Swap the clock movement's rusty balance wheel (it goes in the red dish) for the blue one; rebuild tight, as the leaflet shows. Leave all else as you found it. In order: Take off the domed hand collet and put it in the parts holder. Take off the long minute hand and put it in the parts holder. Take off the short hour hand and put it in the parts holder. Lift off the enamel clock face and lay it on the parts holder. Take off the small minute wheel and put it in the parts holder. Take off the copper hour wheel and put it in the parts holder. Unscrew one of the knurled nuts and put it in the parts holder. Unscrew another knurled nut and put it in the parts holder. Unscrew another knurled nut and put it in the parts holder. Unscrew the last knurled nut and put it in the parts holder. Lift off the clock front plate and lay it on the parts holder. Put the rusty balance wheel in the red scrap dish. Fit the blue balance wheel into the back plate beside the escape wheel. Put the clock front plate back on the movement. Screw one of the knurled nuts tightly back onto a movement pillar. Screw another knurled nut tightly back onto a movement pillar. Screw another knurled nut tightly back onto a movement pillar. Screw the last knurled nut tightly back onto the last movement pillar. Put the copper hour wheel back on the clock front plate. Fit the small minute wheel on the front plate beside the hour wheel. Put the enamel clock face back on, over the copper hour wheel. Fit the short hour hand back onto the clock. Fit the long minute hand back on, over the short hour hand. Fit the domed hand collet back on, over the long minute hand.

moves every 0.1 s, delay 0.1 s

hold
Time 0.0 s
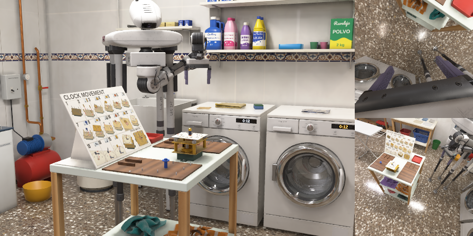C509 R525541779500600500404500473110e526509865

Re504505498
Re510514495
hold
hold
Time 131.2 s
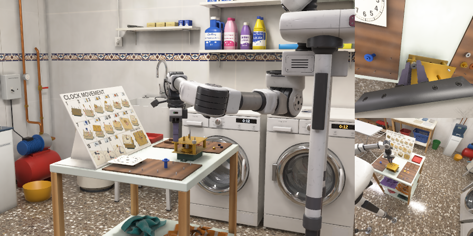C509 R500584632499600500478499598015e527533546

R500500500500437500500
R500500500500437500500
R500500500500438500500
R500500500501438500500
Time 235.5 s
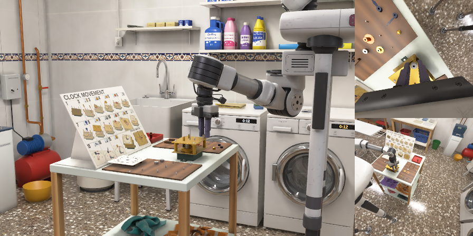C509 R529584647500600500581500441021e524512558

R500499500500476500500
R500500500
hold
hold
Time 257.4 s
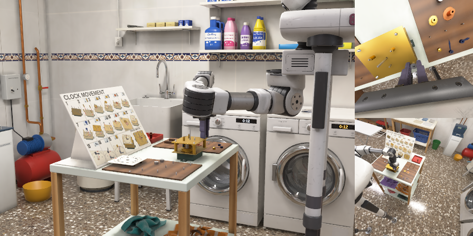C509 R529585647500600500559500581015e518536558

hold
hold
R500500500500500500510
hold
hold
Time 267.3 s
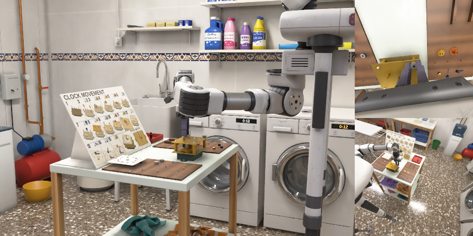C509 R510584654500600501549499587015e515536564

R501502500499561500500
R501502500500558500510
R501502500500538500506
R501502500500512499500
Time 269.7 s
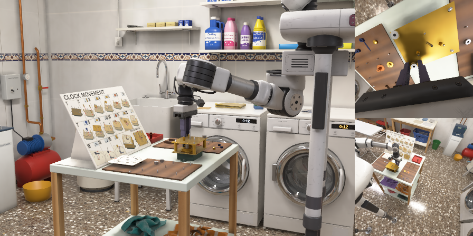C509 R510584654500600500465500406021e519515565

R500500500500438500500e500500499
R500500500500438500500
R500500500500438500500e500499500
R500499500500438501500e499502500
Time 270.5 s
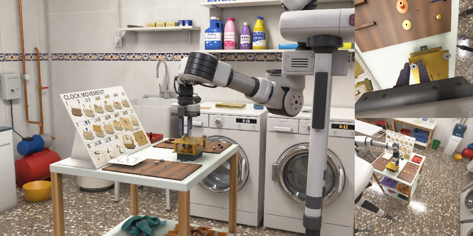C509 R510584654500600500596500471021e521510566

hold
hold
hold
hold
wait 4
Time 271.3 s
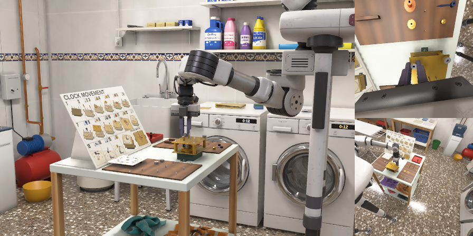C509 R510584654500600500596500473015e521510566

R501500499
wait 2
R501500499500525500500e497511497
R501500499500549499500
R501500499500561499500
R501500499500562500500
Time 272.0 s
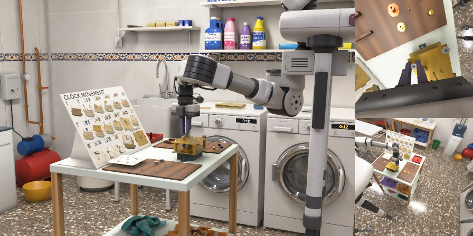C509 R510584654500600500569500428015e519515564

R501500499500563500500
R501500499499563500500e495520498
R501500499499563500500
R501500499500563500500
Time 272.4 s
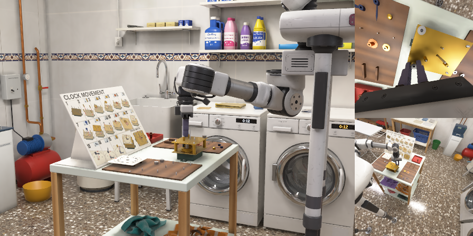C509 R510584654499600500489500401014e517523564

R501500500500563499500
R501500500500563499500
R501500500500563500500
R501500500500563500500
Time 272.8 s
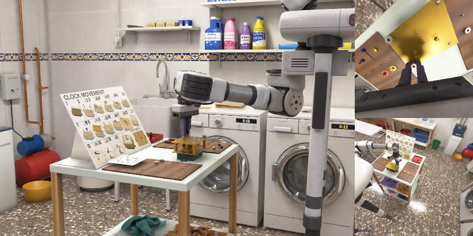C509 R510584654500600501416500446014e517528563

R501501500500563499500
R501501500500563499500e498514500
R501501500500563499500
R502501500500563499500
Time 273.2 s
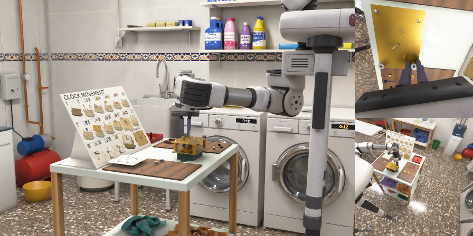C509 R510584654500600501405500530014e516533564

R502501500500563499500
R502501500500563499500
R502501500500563499500e498512502
R502501500500563499500
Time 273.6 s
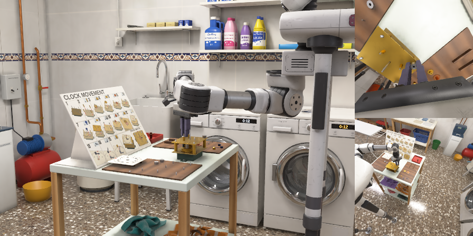C509 R510584654500600501462499593014e515537564

R502501500500563499500
R502501500500563500500e500499500
R502501499500563500500e501492500
R502501499500563499500
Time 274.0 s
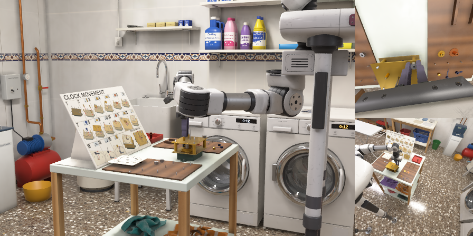C509 R510584654500600501557499582014e515537564

R502501499499563499500
R502501499499559500510
R502501499499539500507
R502501499500513499500
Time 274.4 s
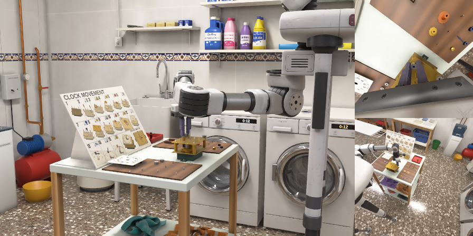C509 R510584654500600500595500532014e515539565

R502501499500480499500
R501500500500454500500
R500499500499440500500
R499500500500438500500
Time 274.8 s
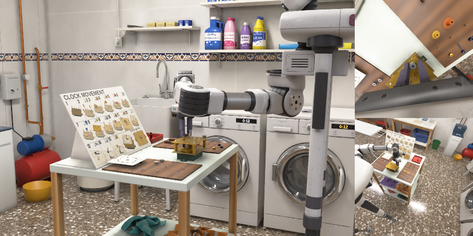C509 R511584654501600500568499574021e515536564

R499500500500438500500
R500500500500438500500
R500499500500437500500
R500500500500437500500
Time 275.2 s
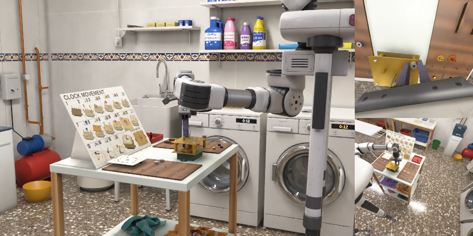C509 R510584654501600501475499597021e516532564

R500500500500438500500e502491498
R500500500500438500500
R500500500500438500500
R500500500500438500500
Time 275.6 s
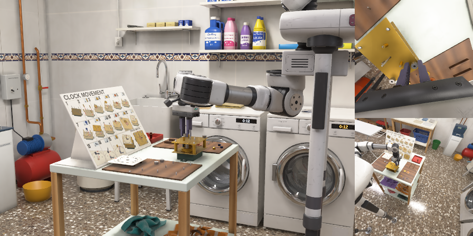C509 R510584654501600501415500552021e517527563

R500500500500438500500
R500499500500438500500
R500500500500438500500e503487501
R499500500500438501500
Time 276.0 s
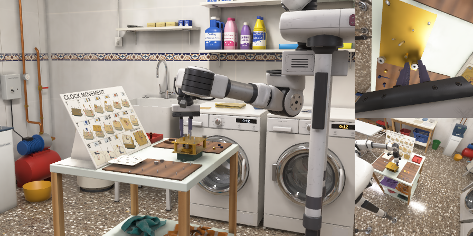C509 R510584654500600501405501468021e518521564

R499500500500438500500
R500499500500438500500
R500499500500438500500
R500500500500438500500e503489502
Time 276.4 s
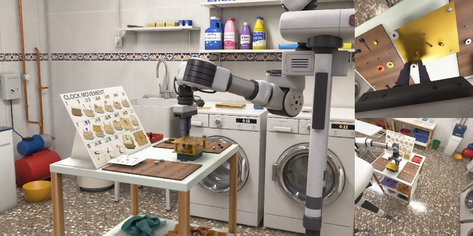C509 R510584654500600500464500407021e520514565

R500500500500437500500e499502500
R500500500500437500500
R500500500500438500500e500499501
R500500500500438500500e499502500
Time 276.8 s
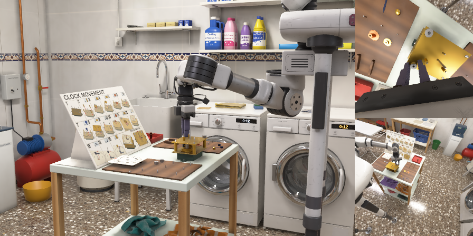C509 R510584654500600500550500413021e520513565

R500500500500438500500
R500500500500442500479e503489502
R500500500499463500500
R500500500500485500500
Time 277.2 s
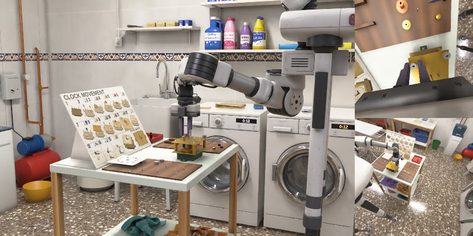C509 R510584654500600500596500470020e520511565

hold
R501500499500500500500
hold
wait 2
R501500499500525500500
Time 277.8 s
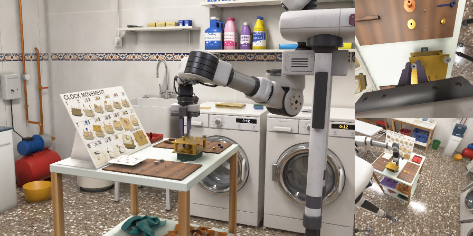C509 R510584654500600500596500473015e521511565

R501500499499549500500
R501500500499562500500
R501500500500563500500e495520498
R501501500500563499500
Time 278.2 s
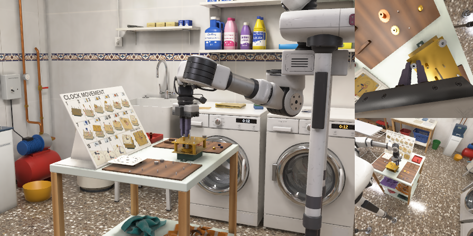C509 R510584654499600500551500414014e519517564

R502501500500563499500
R502501500500563499500
R502501499500563499500
R502501499500564500500e497517499
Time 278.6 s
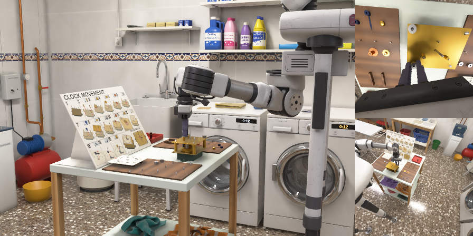C509 R510584654499600501467501406014e517523564

R502501499500564500500
R502501499499563499500
R502501499499563499500
R502501499499563499500e497516500
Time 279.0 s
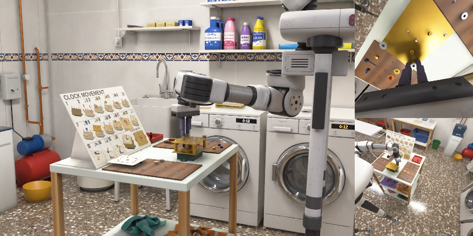C509 R510584654500600501406500465014e516529564

R502501499500563499500
R502501499500563499500
R501501499499564499500
R501501499499564500500
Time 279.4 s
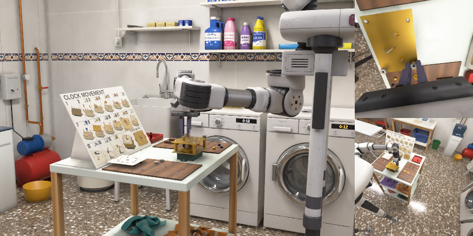C509 R510584654500600501414500550014e516534564

R501501499500563500500
R501501499500563499500
R501501499500563499500e499512501
R501501499500563499500
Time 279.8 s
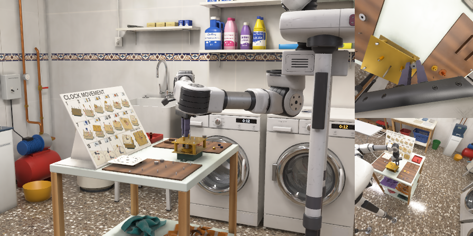C509 R510584654500600501484499599014e515538564

R501501499500563500500e499506502
R501501499500563500500e501491499
R501501500500563500500
R501501500500563500500
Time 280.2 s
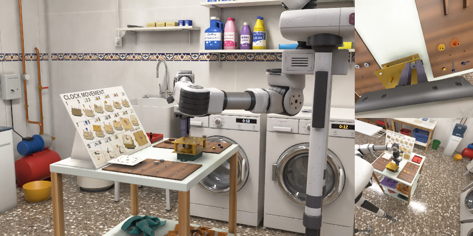C509 R510584654500600501565499576014e515537564

R501501500499560500510
R501501500500539500507
R501501500500513499500
R501501500500480499500
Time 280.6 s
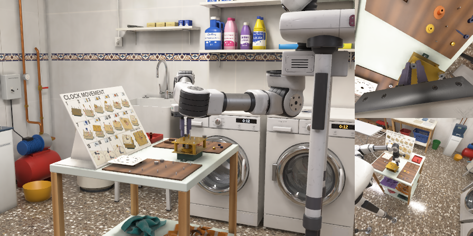C509 R510584654500600500595500530015e515539564

R501501500500454500500
R500500500500440500500
R500500500500438500500
R500500500500438500500
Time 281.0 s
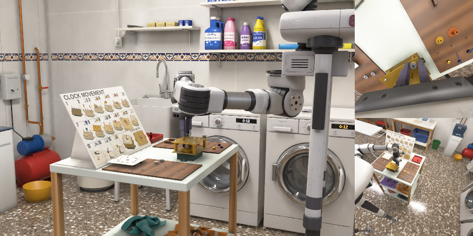C509 R510585654501600500550499587021e515535564

R500500500500438500500
R500499500500438500500
R500499500500438500500
R500500500500437500500e502490498
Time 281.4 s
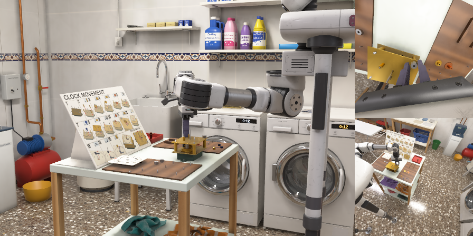C509 R510584654501600501466500594021e516531564

R500500500500437500500
R500500500500438500500
R499500500500438500500
R499500500500438500500
